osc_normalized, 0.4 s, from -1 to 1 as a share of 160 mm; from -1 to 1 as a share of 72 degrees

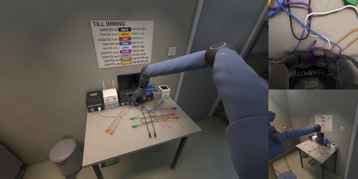R 906 -296 833, 19 15 -97, 0 99 15, 9, tips 0 -18 159, 15 9 161, -15 18 160. Base. Head -17 32. Camera 141 -33 1500, 81 -24 -54, -29 -96 0

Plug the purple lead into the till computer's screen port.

[0.039, -0.001, 0.002, 0.000, 0.000, 0.000, 1.00, 0.000, 0.000, 0.000, 0.000, 0.000, 0.000, 0.000, 0.000, 0.000, 0.000, 0.000, 0.000, 0.000, 0.000]
